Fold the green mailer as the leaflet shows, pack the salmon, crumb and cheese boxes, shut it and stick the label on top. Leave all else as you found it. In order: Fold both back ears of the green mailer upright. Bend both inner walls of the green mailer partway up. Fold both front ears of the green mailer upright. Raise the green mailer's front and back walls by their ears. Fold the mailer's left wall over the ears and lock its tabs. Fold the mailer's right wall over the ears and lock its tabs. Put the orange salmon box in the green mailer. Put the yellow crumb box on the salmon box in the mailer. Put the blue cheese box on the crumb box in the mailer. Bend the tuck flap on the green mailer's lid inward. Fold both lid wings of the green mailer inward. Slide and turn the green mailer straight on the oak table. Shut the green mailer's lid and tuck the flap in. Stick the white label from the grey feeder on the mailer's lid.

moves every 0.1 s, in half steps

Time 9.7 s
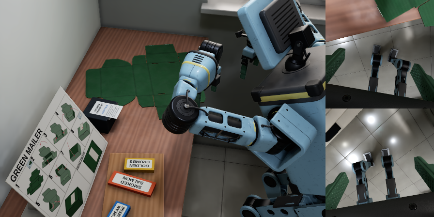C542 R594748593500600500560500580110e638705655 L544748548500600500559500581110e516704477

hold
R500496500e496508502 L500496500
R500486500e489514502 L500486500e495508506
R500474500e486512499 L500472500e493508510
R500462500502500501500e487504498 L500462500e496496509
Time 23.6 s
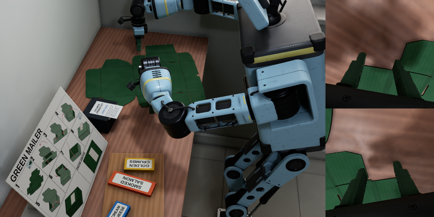C542 R473777676500600500485500599044e548704665 L491776560500600500485500599043e513719487

R500550500 L500550500
R500534500 L500534500
R500516500502502501500 L500518500
hold
R499512502 L500512500500500500500
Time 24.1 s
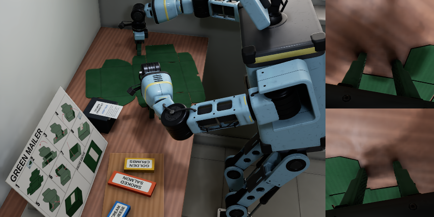C542 R473781676499600500486500599044e547707663 L491781560500600500485500599044e515722488

hold
hold
R501506491 L499506512
R501502481 L499502519
R502502484 L499500519
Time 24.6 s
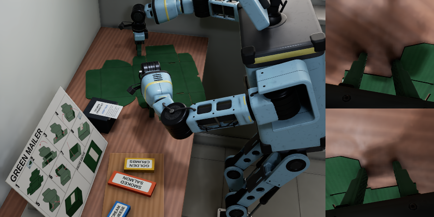C542 R474781674500600500486500599044e547707664 L491781562500600500485500599043e515722489

R503502490500500500500 L496500509
R517498487500508500500 L484496498502506501500
R532496479500518500500 L471492486502514501500
R550494472498526499500 L456492473500522500500
R560494465498530499500 L450496464500526500500
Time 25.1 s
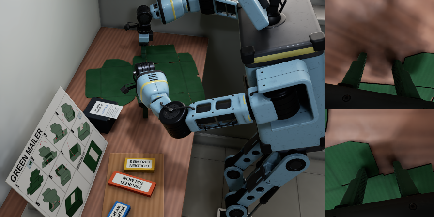C542 R480781669500600500497500600044e555706670 L485780560499600500495500600044e514721488

R564498460498530499500 L445498463500530500500e490478483
R562498458498528499500 L446498466500530500500
R559500459498528499500 L446498469500530500500
R553498461498524499500 L453496473500528500500
R532488473500514497500 L472486487500518500500
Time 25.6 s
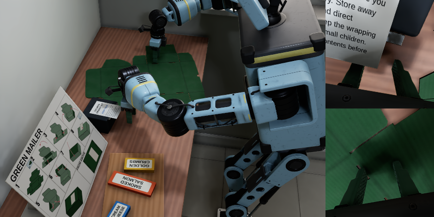C542 R497780658499600500524500597044e568705678 L470779550500600500524500597044e512716486

R509476487 L490476500
R499468492 L501468508
R499470494500500500500 L504470508
R501496508 L499496494500500500500
R505526521 L495526479
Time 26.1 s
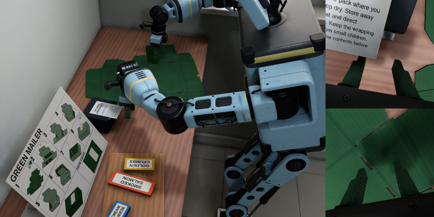C542 R497774657499600500525500597044e569703679 L470773551499600500525500597044e511713486

R504542518 L495542479
R500538507 L496538492
R498524496e494502495 L501524506
R498502486 L504504515
R497478480 L506476519
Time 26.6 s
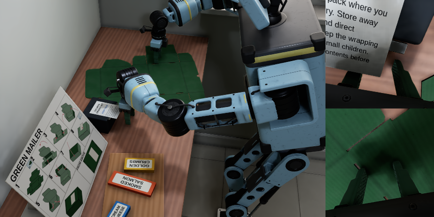C542 R498780657500600500525500597044e568704678 L469780550500600500525500597044e512716486

R497456480 L507456517
R493442473 L507440527e489468512
R491442461 L512442538e491466526
R487452449 L514452552
R483466441 L514466559
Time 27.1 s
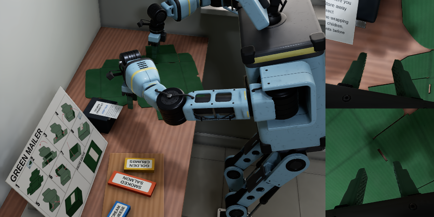C542 R495767647499600500525500597044e566701678 L472766560499600500525500597044e511709492

R485496435 L518496564
R482518436 L518520564
R484536437e461516472 L517536562
R485542442498500499500 L513542557
R487550456 L512550545
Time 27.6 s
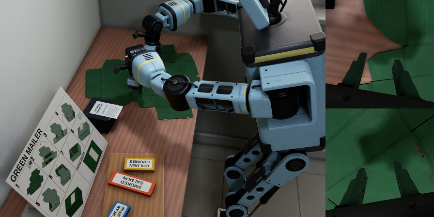C542 R490773631500600500525500597044e556705671 L476773576500600500525500597044e517710510

R492556470 L508556533
R496536485 L503536517
R499512494 L501512506
hold
hold
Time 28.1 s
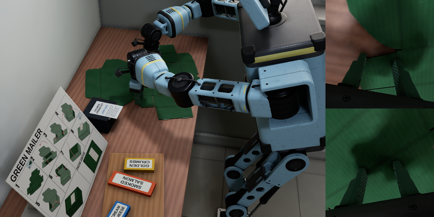C542 R490780628500600500525500597044e553709668 L477779579500600500525500597044e521712517

hold
R500496503 L500496497
R502472514 L495470486
R507446527 L493446473
R512444541 L490446459
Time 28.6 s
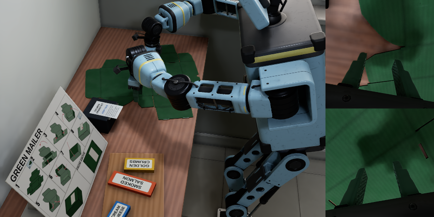C542 R491772632500600500525500597044e555706670 L476772576499600500525500597044e518711512

R513462547 L490462453e470486439
R512478545 L488478455
R512490541e524484518 L489490457
R526498549 L500498446
R544506559 L511506427
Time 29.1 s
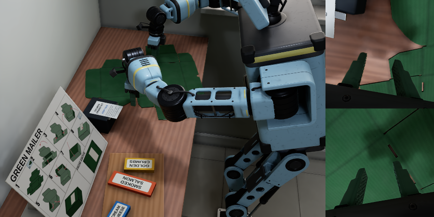C542 R495768643500600500525500597044e563701676 L474767564499600500525500597044e512709496

R561514566 L522512412
R567512568502500501500 L525510407
R570514570 L527514404
R572514572 L526514403e509510395
R572514572 L526514403
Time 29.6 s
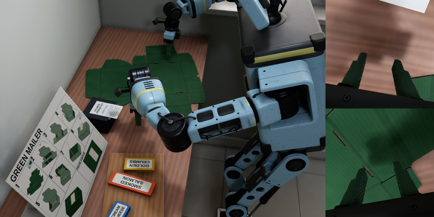C542 R513771662500600500525500597044e584698685 L481771539499600500525500597044e512715468

R571516569 L528516407
R563528553 L531530423
R553542533 L531544443
R530544517 L519544470
R511534505 L507534490
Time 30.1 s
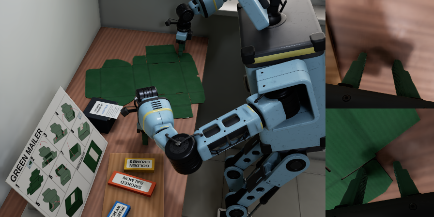C542 R528780674500600500525500597044e597694687 L488779521500600500525500597044e518719450

R502520501 L500520500
hold
hold
R485492514500496500500 L515490511500494500500
R467478528500488500500 L532476523500488500500
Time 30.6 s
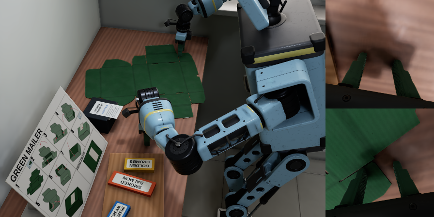C542 R526780676500600499523501597044e597695687 L491780522500600500522500598044e519720450

R444480543502482501500 L550476541502482501500e495500516
R430492553502476501500 L565492550500476500500e496510526
R422498560502474501500 L575500554500472500500
R424500561502474501500e430516484 L573502553500472500500
R424496561502474501500 L570500553500474500500
